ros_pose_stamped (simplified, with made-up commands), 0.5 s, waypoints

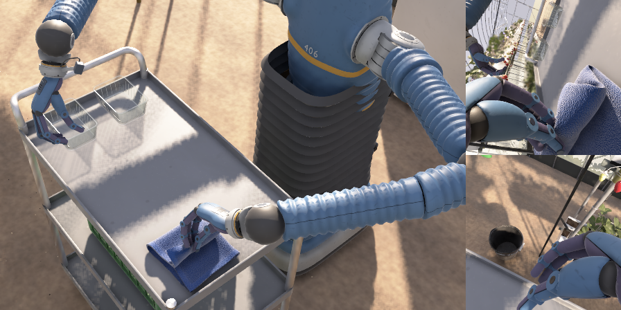R 904 -67 1037, -23 38 -90, 96 -4 -27, 34, tips 15 18 144, 23 66 142, 6 67 142, -10 67 137. L 812 315 918, 42 -24 -87, 2 97 -26, 5, tips 14 -28 144, 23 -48 142, 7 -47 143, -11 -42 138. Camera 1299 976 2099, -46 -51 -73, -77 64 4
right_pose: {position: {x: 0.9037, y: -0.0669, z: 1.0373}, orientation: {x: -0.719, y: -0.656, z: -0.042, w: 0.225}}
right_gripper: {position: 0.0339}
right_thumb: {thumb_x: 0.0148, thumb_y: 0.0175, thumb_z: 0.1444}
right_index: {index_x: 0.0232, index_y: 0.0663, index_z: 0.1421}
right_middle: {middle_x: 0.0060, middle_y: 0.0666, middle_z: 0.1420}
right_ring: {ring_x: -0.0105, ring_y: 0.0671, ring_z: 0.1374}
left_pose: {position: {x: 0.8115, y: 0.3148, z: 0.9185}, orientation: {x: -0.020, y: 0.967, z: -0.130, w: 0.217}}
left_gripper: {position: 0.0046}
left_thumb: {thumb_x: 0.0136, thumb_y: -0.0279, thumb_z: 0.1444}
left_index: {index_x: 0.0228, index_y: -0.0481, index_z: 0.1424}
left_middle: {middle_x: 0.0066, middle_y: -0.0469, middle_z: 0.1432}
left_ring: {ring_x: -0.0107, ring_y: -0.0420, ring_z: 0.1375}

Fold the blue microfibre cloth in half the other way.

right_pose: {position: {x: 0.9037, y: -0.0670, z: 1.0371}, orientation: {x: -0.719, y: -0.656, z: -0.042, w: 0.225}}
right_thumb: {thumb_x: 0.0148, thumb_y: 0.0166, thumb_z: 0.1442}
right_index: {index_x: 0.0232, index_y: 0.0664, index_z: 0.1420}
right_middle: {middle_x: 0.0060, middle_y: 0.0659, middle_z: 0.1419}
right_ring: {ring_x: -0.0105, ring_y: 0.0666, ring_z: 0.1374}
left_pose: {position: {x: 0.8116, y: 0.3162, z: 0.9161}, orientation: {x: -0.020, y: 0.968, z: -0.129, w: 0.216}}
left_gripper: {position: 0.0000}
left_thumb: {thumb_x: 0.0157, thumb_y: -0.0395, thumb_z: 0.1442}
left_index: {index_x: 0.0214, index_y: -0.0413, index_z: 0.1403}
left_middle: {middle_x: 0.0054, middle_y: -0.0431, middle_z: 0.1416}
left_ring: {ring_x: -0.0107, ring_y: -0.0419, ring_z: 0.1375}
